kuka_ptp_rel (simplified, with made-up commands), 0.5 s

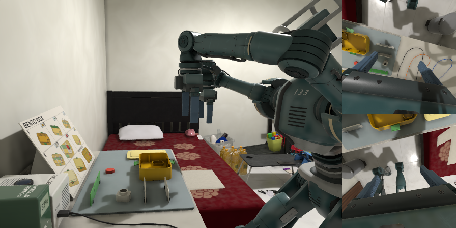R joints 114 53 -92 119 -69 98 -112, 366 -196 240, 0 0 -100, 0 -100 0, 110. L joints 120 20 -101 76 -63 97 -126, 498 89 301, 0 0 -100, 0 100 0, 110. Torso joints 304. Base. Camera 660 812 422, -15 -98 -16, -99 14 1

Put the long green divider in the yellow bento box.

R: PTP_REL {A1 0.10, A2 -0.07, A3 0.05, A4 0.13, A5 0.07, A6 0.03, A7 0.20}
L: PTP_REL {A1 0.09, A2 0.21, A3 0.03, A4 0.30, A5 0.02, A6 -0.04, A7 0.10}
SET_base({forward 47.2, left -48.2, turn_left -0.28})
